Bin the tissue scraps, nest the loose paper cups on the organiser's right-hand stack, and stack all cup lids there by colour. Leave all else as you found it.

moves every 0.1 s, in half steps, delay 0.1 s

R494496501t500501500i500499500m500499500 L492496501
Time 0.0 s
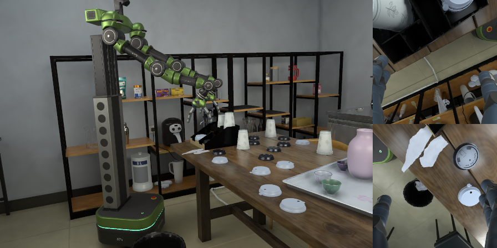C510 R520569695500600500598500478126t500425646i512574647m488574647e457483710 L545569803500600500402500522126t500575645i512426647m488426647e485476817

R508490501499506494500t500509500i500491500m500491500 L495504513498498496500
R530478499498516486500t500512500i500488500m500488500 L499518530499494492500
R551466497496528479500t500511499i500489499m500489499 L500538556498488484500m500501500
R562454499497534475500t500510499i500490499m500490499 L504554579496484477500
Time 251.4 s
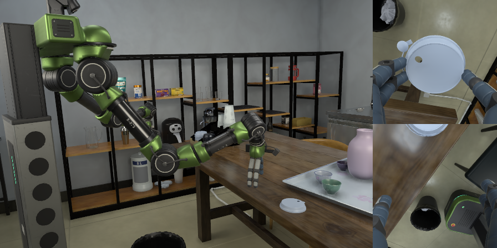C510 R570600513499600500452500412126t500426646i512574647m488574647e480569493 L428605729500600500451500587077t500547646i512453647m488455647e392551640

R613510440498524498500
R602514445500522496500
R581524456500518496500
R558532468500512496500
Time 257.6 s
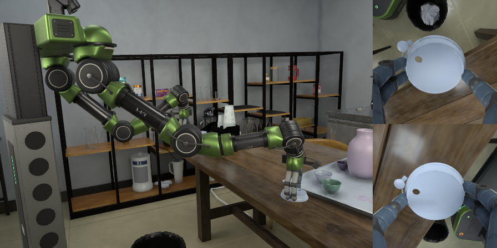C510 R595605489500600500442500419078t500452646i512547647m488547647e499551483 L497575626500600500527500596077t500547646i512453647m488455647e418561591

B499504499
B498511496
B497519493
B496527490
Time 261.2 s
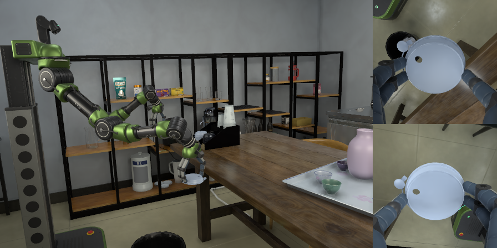C510 R506605542500600500420500441078t500452646i512547647m488547647e410551564 L454575703500600500555500583077t500547646i512453647m488455647e367561692

B547523517
B550524518
B552526519
B554526519
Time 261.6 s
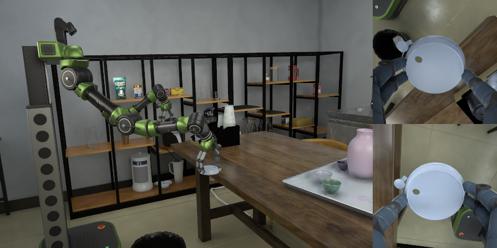C510 R526605570500600500423500436078t500452646i512547647m488547647e429551586 L466575728500600500551500586077t500547646i512453647m488455647e380561712

B555527519
B555527520
B554527520
B552526519
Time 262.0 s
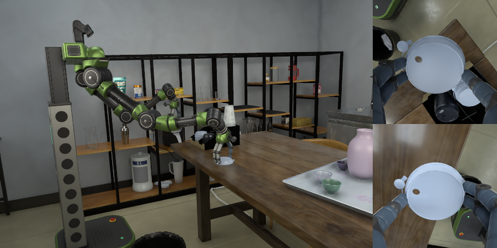C510 R548605604499600500427500432078t500452646i512547647m488547647e450551614 L479575758500600500545500589077t500547646i512453647m488455647e393561736

B551525518
B548523517
B545522516
B541520515
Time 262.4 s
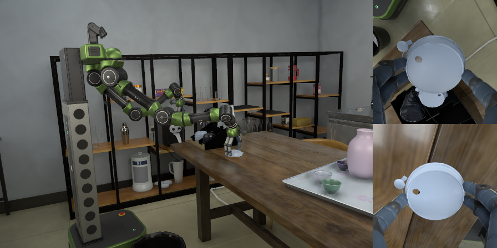C510 R566605636499600500431500428078t500452646i512547647m488547647e468551641 L488575786500600500540500591077t500547646i512453647m488455647e404561760

B537518513
B532515511
B527513509
B521510508
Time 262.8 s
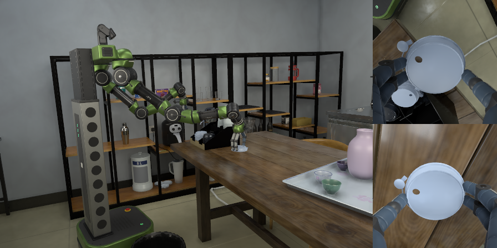C510 R578605659499600500433500425078t500452646i512547647m488547647e480551661 L494575806500600500537500593077t500547646i512453647m488455647e412561777

B515507506
B509504503
hold
hold
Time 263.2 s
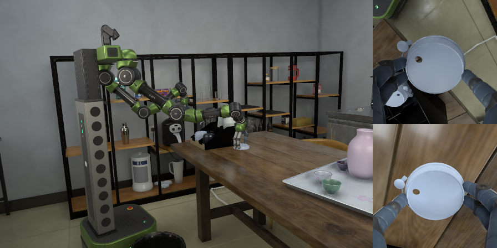C510 R582605667499600500434500424078t500452646i512547647m488547647e485551670 L496575813500600500536500593077t500547646i512453647m488455647e415561785

hold
hold
hold
L514504479
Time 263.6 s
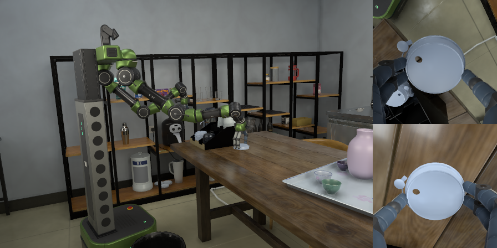C510 R582605667500600500434500424078t500452646i512547647m488547647e485551670 L496575812500600500536500593077t500547646i512453647m488455647e415561785

L529506451500502500500
L547510419500504500500
R496498498 L561512398
L568516387500504498500
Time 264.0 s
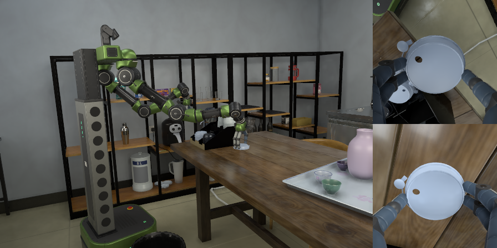C510 R582605667500600500434500424078t500452646i512547647m488547647e485551670 L502576804499600500537500593077t500547646i512453647m488455647e417559782

L571518385500506498500
L571518385
L570518387500506498500
L563522396
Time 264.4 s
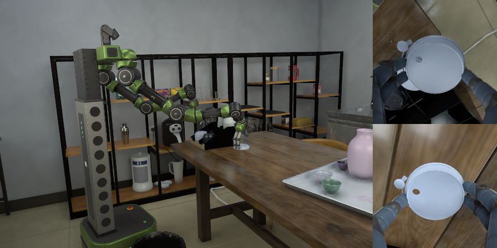C510 R582605667500600500434500424078t500452646i512547647m488547647e485551670 L514580784499600500539500592077t500547646i512453647m488455647e424551773

L552528411498504500500
L537536436
L523542458498502498500
L511548475
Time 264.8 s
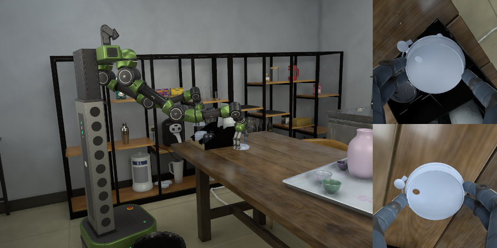C510 R582605667500600500434500424078t500452646i512547647m488547647e485551670 L523585770499600500541500591077t500547646i512453647m488455647e431541765

L503548488
L500544496
L498540500
L498536500
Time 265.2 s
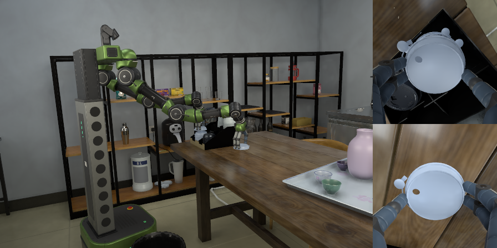C510 R582605667500600500434500424078t500452646i512547647m488547647e485551670 L525593767500600500541500591077t500547646i512453647m488455647e431539764

L496532500
L496526500
L496522502
L496514502
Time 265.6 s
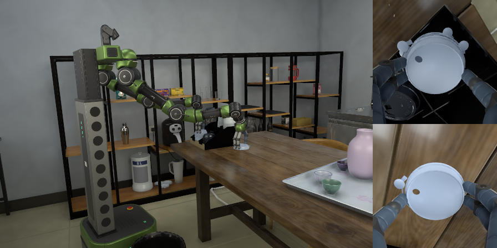C510 R582605667500600500434500424078t500452646i512547647m488547647e485551670 L525599767500600500541500591077t500547646i512453647m488454647e431539764

hold
hold
hold
hold
hold
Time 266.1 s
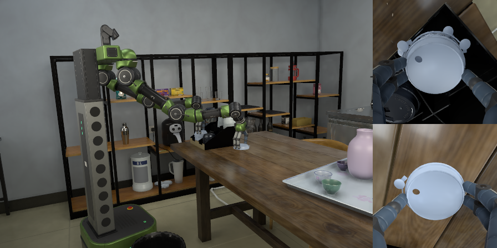C510 R582605667500600500434500424078t500452646i512547647m488547647e485551670 L525600767500600500541500591077t500547646i512453647m488455647e432539764

L496498502
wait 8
R485488525500498500500 Lt500495500i500504500m500503500
R471478549500494500500 L494500501t500499500i500500501m500500501
R455468578500492500500 Lt500502500i500498500m500498500
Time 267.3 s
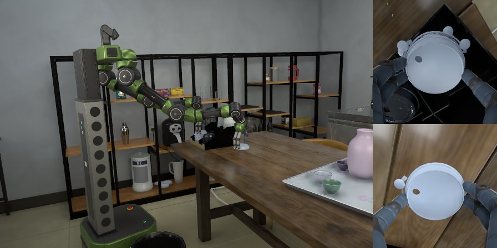C510 R581605668499600500435500424078t500452646i512547647m488547647e484551670 L525600767500600500541500591077t500547646i512453647m488454647e432539764

R444462593500490500500 L494496501t500503500i500497500m500497500
R439458604500488500500 L496476502t500504500i500497500m500496500
R434456610500488502500 L496450502500502500500t500508500i500493500m500492500
R434454612500488502500 L484432502500506500500t500511500i500490500m500489500
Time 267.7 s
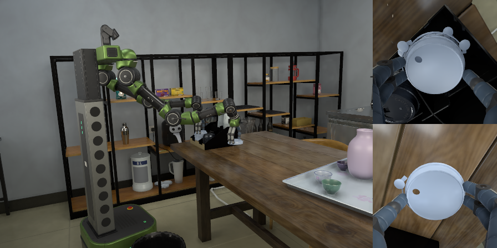C510 R573599682500600500439500421078t500452646i512547647m488547647e478560677 L525599768500600500541500591083t500550646i512450647m488451647e431539764

R434454612502488502500 L463434504500512500500
R434454612502488500500 L435462509500522500500m500495499
R434454612502488500500 L412494513500532500500
R432456613500488500500 L394522515500538500500
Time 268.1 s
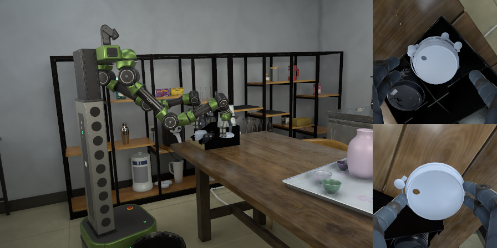C510 R563592701500600500445500417078t500452646i512547647m488547647e472566685 L520589768500600500547500588103t500561646i512441647m488441647e427547765

R434460614500486500500 L384538516500542500500
R431468615500486502500 L380544515500542500500
R431474615500486502500 L380546515500544502500
R431480617500488500500 L382544516500544502500
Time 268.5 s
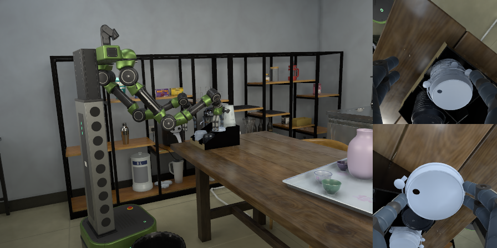C510 R550584723500600500452500412078t500452646i512547647m488547647e466569695 L500596771501600500569500573104t500561646i512440647m488440647e403570769

R434486612500488500500 L384544514500542502500
R453490579 L394540513500538500500
R473494541 L410534511500532500500
R491498513502498500500 L441520506500520500500
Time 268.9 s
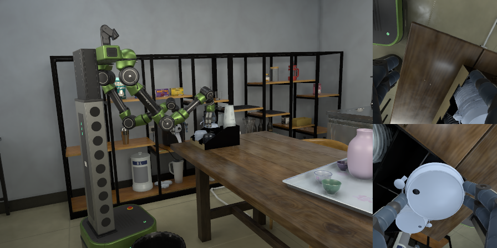C510 R541582739500600499458499409078t500452646i512547647m488547647e463570700 L483602773500600500583500556104t500561646i512440647m488440646e388579772

L470510503
hold
hold
hold
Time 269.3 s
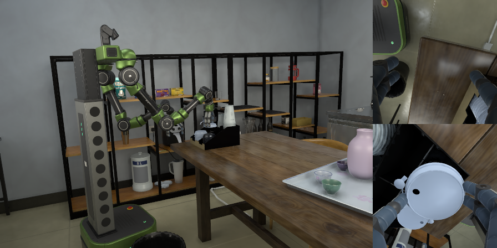C510 R541582740500600500458500409078t500452646i512547647m488547647e463571701 L476605774500600500587500549104t500561646i512440647m488440646e380582773

hold
R474494537500496500500
R450492575500490500500
R435490602500488500500
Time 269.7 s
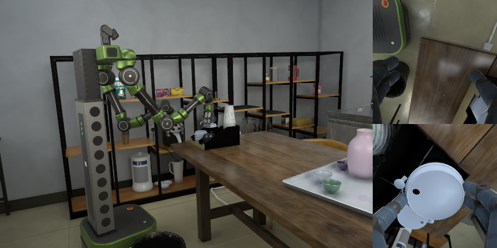C510 R540582742500600500459500409078t500452646i512547647m488547647e462571701 L476605774500600500587500549104t500561646i512440647m488440646e380582773

R434490608500488500500
R441500596500490500500
R451512581500490500500
R466526557
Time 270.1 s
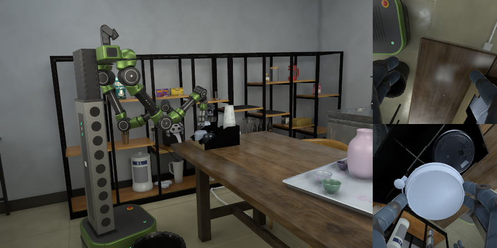C510 R530581759500600500465500406078t500452646i512547647m488547647e459571708 L476605774500600500587500549104t500561646i512440647m488440646e380582773

R476538538
R486544519
R491544509
R496542504
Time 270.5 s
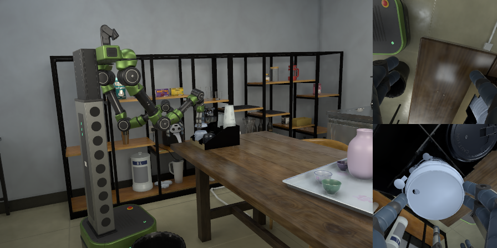C510 R525588767499600500468500405078t500452646i512547647m488547647e454573710 L476605774500600500587500549104t500561646i512440647m488440646e381582773

R498538502
R498534500
R498530500
R498526500
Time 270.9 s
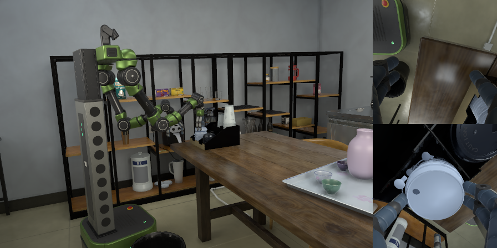C510 R525595767499600500468500405078t500452646i512547647m488547647e452574709 L476605774500600500587500549104t500561646i512440647m488440646e380582773

R498520500
R498512500
R498506500
hold
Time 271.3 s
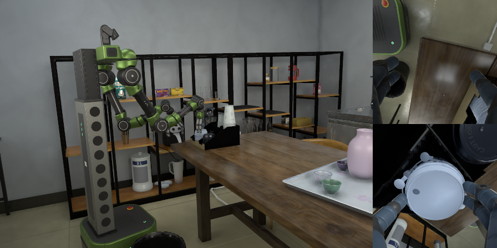C510 R525598767499600500468500405078t500452646i512547647m488547647e451575709 L476605774500600500587500549104t500561646i512440647m488440646e380582773

hold
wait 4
R496498498
hold
hold
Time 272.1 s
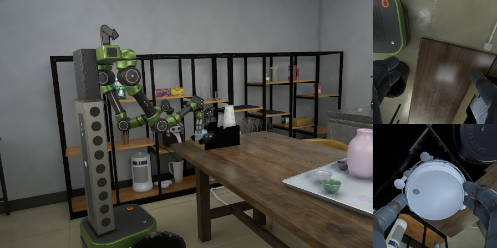C510 R525599767500600500468500405078t500452646i512547647m488547647e451575708 L476605774500600500587500549104t500561646i512440647m488440646e381582773

hold
Rt500507500i500494500m500494500
Rt500502500i500498500m500498500
Rt500499500i500501500m500501500
R498494500t500498500i500502500m500502500
R498472500t500497500i500504500m500504500
R500444500500498500500t500496500i500505500m500505500
R507414495500494500500t500488500i500511500m500512500
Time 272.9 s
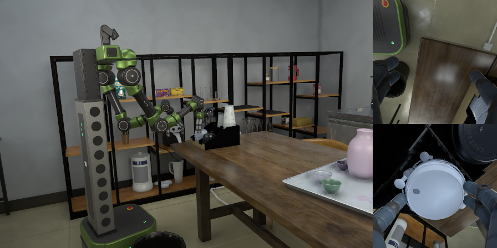C510 R525596767500600500468500405084t500449646i512550647m488550647e452575709 L476605774500600500587500549104t500561646i512440647m488440646e381582773

R518396486500488500500t500482500i500517500m500517500
R535390472500480500500t500483500i500516500m500516500
R551394459500472500500t500488500i500513500m500513500
R561402452500466500500t500493500i500508500
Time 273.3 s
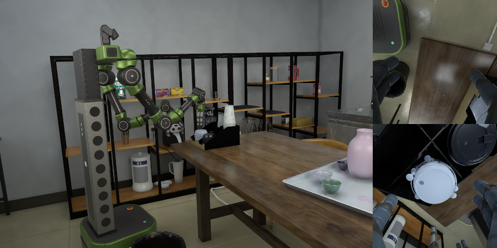C510 R528582765500600500474500404117t500432646i512566647m488566647e459570711 L476605774500600500587500549104t500561646i512440647m488440646e380582773

R561412452500466500500m500503500
R553426457500470500500i500501500
R540442466500476500500
R524462480
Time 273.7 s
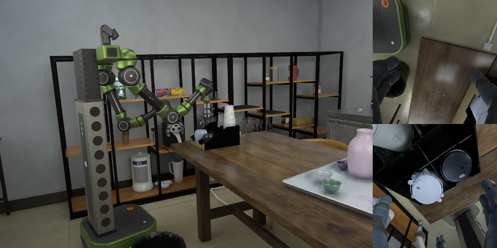C510 R538567757500600500492500400126t500425646i512574647m488574647e472561711 L476605774500600500587500549104t500561646i512440647m488440646e380582773

R511480491500492500500
hold
hold
hold
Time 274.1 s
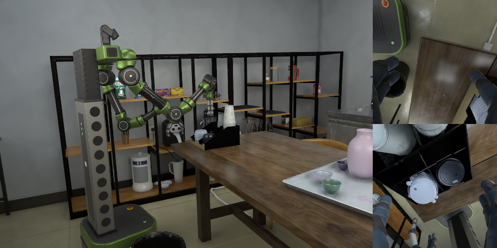C510 R542562754500600500499500400126t500425646i512574647m488574647e476557710 L476605774500600500587500549104t500561646i512440647m488440646e380582773

hold
hold
hold
hold
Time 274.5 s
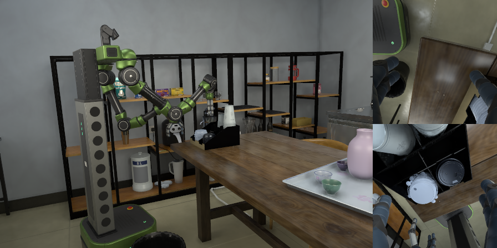C510 R542562754500600500499500400126t500425646i512574647m488574647e476557710 L476605774500600500587500549104t500561646i512440647m488440646e380582773

hold
hold
hold
hold
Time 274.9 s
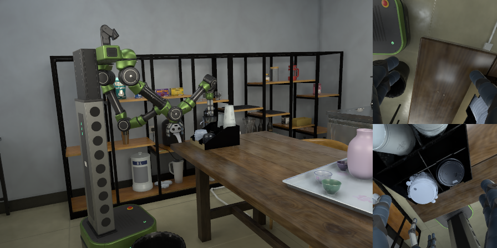C510 R542562754500600500499500400126t500425646i512574647m488574647e476557710 L476605774500600500587500549104t500561646i512440647m488440646e380582773

done
